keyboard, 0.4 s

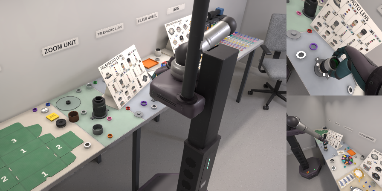R 140 940 1502, 1 100 -1, -96 1 28, 46, tips 14 16 124, 24 76 125, 6 76 125, -10 43 56, -22 42 51. Base. Camera 1056, 2 57 82, 100 -3 0

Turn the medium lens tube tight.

> r1 w1 e5 x15
